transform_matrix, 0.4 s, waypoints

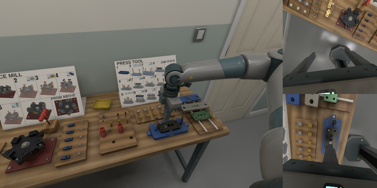R 497 -327 910, 0 0 -100, -99 15 0, 0. L 390 401 1126, -1 0 -100, 41 -91 0, 128. Base. Camera 133 -34 1416, 73 -31 -61, -39 -92 0
right matrix: -0.145 -0.989 0.003 0.497 -0.989 0.145 -0.002 -0.327 0.001 -0.003 -1.000 0.910; gripper: 0.000
left matrix: 0.913 0.409 -0.005 0.390 0.409 -0.913 -0.003 0.401 -0.006 0.000 -1.000 1.126; gripper: 0.128
base: 0.000 0.000 0.000

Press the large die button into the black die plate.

right matrix: -0.290 -0.957 0.003 0.533 -0.957 0.290 -0.001 -0.277 0.000 -0.003 -1.000 0.975; gripper: 0.025
left matrix: 0.913 0.409 -0.006 0.391 0.409 -0.913 -0.004 0.402 -0.007 0.001 -1.000 1.125
